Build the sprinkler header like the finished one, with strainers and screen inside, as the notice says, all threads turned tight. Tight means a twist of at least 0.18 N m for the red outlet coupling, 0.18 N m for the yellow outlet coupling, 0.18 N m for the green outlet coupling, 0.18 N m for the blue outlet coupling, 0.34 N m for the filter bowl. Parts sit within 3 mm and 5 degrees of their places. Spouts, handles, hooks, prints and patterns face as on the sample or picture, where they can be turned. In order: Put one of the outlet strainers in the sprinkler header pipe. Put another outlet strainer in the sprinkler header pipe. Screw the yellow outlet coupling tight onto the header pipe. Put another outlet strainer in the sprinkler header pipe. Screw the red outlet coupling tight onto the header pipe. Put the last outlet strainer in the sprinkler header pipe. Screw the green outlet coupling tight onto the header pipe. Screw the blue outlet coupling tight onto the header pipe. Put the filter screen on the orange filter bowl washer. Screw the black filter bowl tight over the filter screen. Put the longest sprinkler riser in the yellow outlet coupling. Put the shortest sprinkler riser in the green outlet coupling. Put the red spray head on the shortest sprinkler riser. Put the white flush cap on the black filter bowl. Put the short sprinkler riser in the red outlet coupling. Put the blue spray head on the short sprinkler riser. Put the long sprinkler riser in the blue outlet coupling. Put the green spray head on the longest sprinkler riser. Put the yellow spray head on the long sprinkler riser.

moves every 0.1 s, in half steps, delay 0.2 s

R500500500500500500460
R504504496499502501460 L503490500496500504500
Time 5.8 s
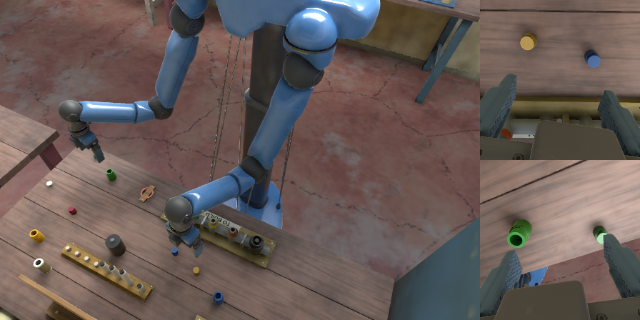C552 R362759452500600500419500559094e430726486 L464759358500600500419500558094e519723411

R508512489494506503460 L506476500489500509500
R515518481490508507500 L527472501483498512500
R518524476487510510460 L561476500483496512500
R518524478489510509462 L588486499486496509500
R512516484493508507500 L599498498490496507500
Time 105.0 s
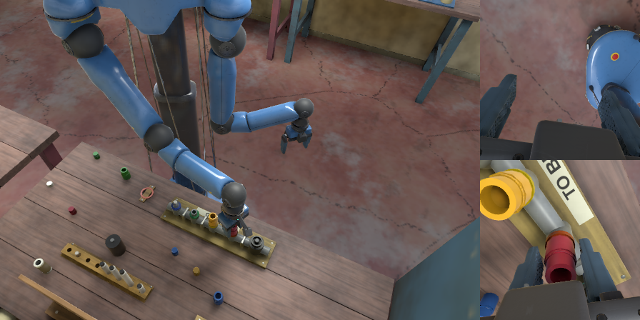C552 R502767376500600500576500565043e440704426 L567769473500600500405500468094e490733475

hold
hold
R500500500500508500500
R500500500500546500500
R500500500500584500500
R500500500500600500500
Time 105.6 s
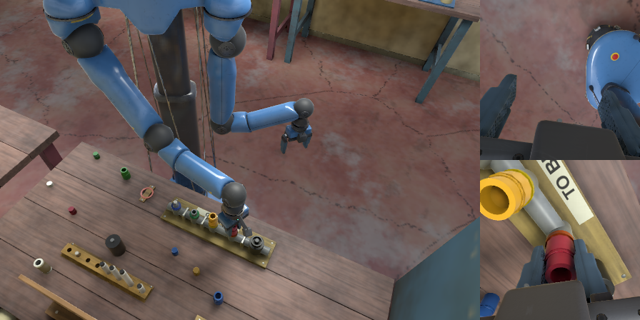C552 R502767376500600500577500563032e440704426 L567769473500600500405500468094e490733475

R500500500500602500500
R500500500500602500500
R500500500500604500500
R500500500500604500500
R500500500500604500500
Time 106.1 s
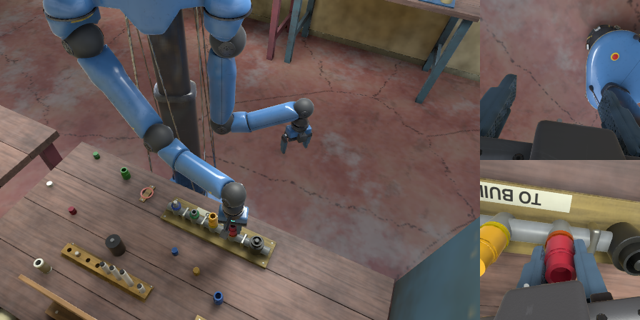C552 R502767376500600500598500478032e440704426 L567769473500600500405500468094e490733475

R500500500500604500500
R500500500500604500500
R500500500500604500500
R500500500500604500500
R500500500500602500500
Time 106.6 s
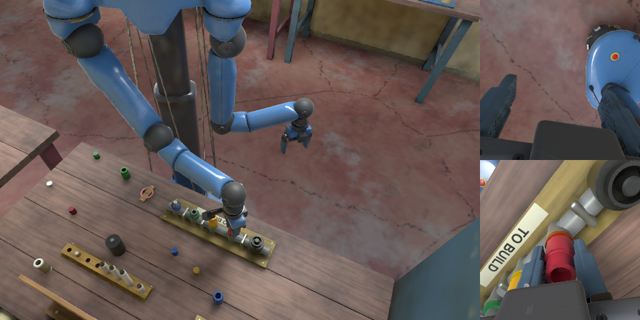C552 R502767376500600500534500406032e440704426 L567769473500600500405500468094e490733475

R500500500500602500500
R500500500500604500500
R500500500500604500500
R500500500500604500500
R500500500500604500500
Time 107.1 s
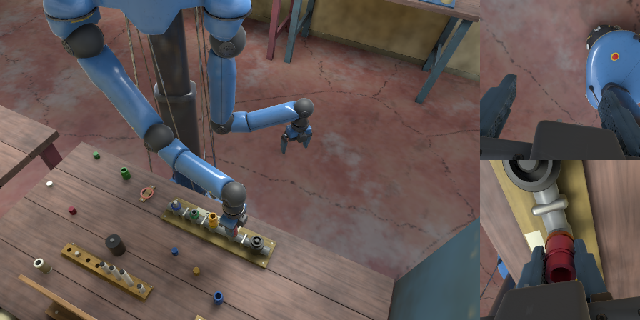C552 R502767376500600500440500420032e440704426 L567769473500600500405500468094e490733475

R500500500500604500500
R500500500500604500500
R500500500500604500500
R500500500500604500500
R500500500500604500500
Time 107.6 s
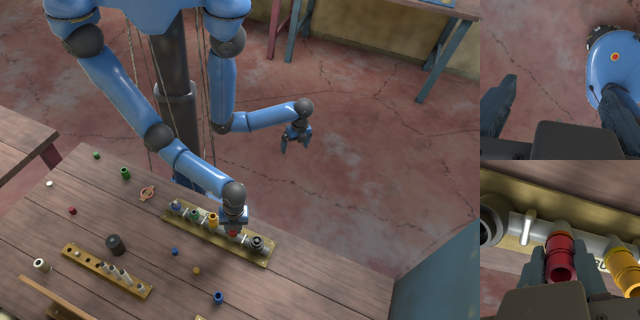C552 R502767376500600500402500518032e440704426 L567769473500600500405500468094e490733475

R500500500500602500500
R500500500500604500500
R500500500500598500500
R500500500500562500500
R500500500500522500500
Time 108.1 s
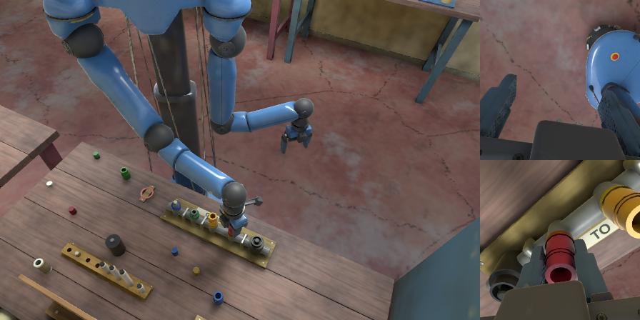C552 R502767376500600500451500587033e440704426 L567769473500600500405500468094e490733475

hold
R500500500500504500500
hold
R500500500500512500500
R500500500500550500500
R500500500500584500500
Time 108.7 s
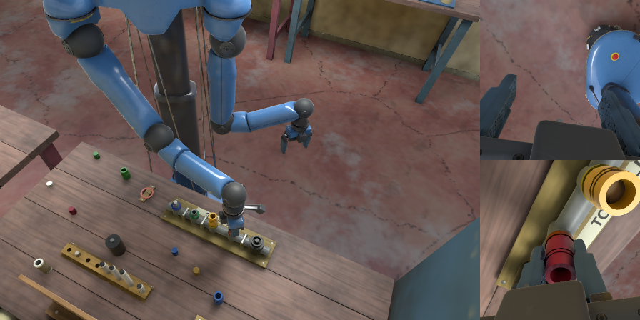C552 R502767376500600500476500597031e440704426 L567769473500600500405500468094e490733475

R497500500500562500500
R497500500500524500500
R500500500
R500500500
R500500500500502500511
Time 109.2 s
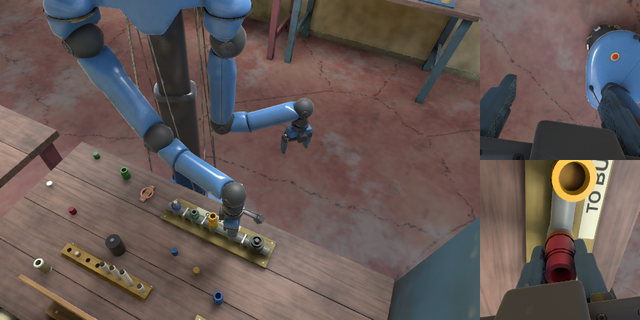C552 R502767376500600500517500599032e440704426 L567769473500600500405500468094e490733475

hold
hold
hold
hold
hold
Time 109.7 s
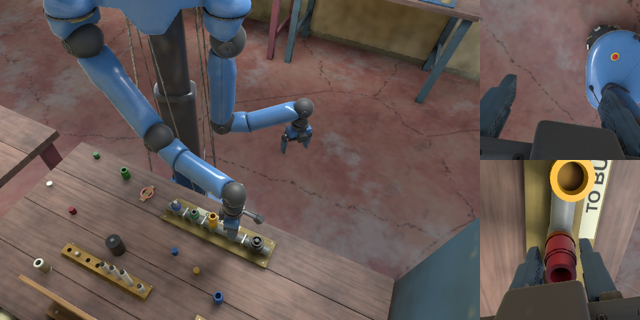C552 R502767376500600500518500598043e440704426 L567769473500600500405500468094e490733475

R500500500500494500500
R500500500500458500500
R500498500500420500500
R500498500500404500500
R500500500500402500500
R499500501500402500500
